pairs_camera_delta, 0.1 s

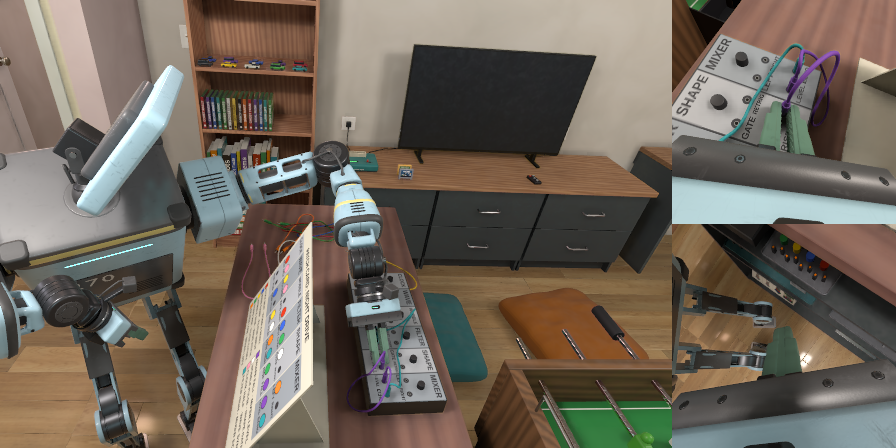R -425 238 895, 27 50 82, 77 39 -49, 0. L 95 287 878, 14 96 -23, -97 9 -22, 9. Base. Camera 781, 7 -83 -55

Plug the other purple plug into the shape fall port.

R: position x=+2 y=+1 z=+0 rotation rx=+0.1 ry=-0.1 rz=+0.1 grip=+1 | L: position x=-1 y=+18 z=+16 rotation rx=+2.8 ry=-0.7 rz=+1.1 grip=-8 | base forward=+0 left=+0 turn_left=+0.0
